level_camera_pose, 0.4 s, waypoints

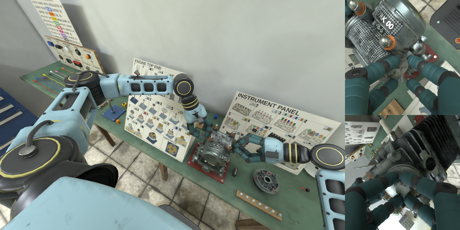R 256 453 236, -73 53 43, 9 69 -72, 1, tips 18 -12 129, 19 5 128, -19 10 129, -19 -6 128. L 123 448 297, 40 87 -28, -90 33 -27, 9, tips 19 14 131, 19 -11 130, -19 -14 131, -19 14 131. Base. Head 31 49. Camera 1466, 0 75 66, 100 0 0
R564613309427553543509569428001t500500500i500500500m500500500r500500500 L531612324540587472410533473009t500500500i500500500m500500500r500500500 B500500500 E500500

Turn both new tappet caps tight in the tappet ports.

R563615310427554542508568427002t501501500i500503501m500498500r500498501 L527618324540587471409533473019t500500499i500490503
